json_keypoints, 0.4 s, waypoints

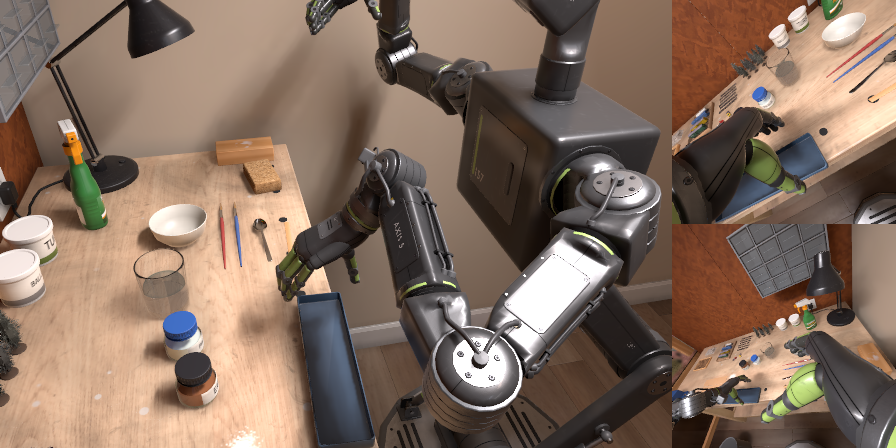R 292 -286 396, 18 84 -52, 96 -26 -9, 96, tips 15 -12 123, 21 106 124, 4 106 125, -13 107 122, -28 104 102. L 407 67 83, -1 -7 -100, -100 6 1, 93, tips 15 7 124, 21 -101 125, 4 -101 125, -12 -102 122, -28 -101 104. Camera 521 726 651, -17 -81 -57, -98 21 0
{"right": {"points": [271.1, -386.5, 458.0, 236.7, -270.9, 401.4, 348.2, -300.9, 390.9], "thumb": [14.9, -12.0, 123.1], "index": [21.1, 105.6, 124.2], "middle": [3.9, 106.3, 125.3], "ring": [-12.6, 106.7, 121.6], "little": [-28.2, 104.3, 102.2]}, "left": {"points": [408.1, 74.7, 202.6, 350.4, 70.0, 83.3, 463.3, 63.1, 82.5], "thumb": [15.2, 7.0, 124.3], "index": [21.0, -101.0, 125.5], "middle": [4.0, -101.1, 125.3], "ring": [-12.5, -101.7, 121.6], "little": [-28.2, -101.3, 104.0]}}

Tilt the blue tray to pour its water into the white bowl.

{"right": {"points": [271.1, -386.3, 458.1, 236.6, -270.7, 401.3, 348.2, -300.7, 391.0]}, "left": {"points": [407.4, 75.0, 184.2, 349.8, 69.8, 64.9, 462.2, 63.1, 64.1], "thumb": [15.0, 8.0, 124.1], "index": [21.1, -100.6, 125.2], "middle": [4.0, -101.2, 125.3], "ring": [-12.6, -101.9, 121.5], "little": [-28.2, -101.4, 104.2]}}
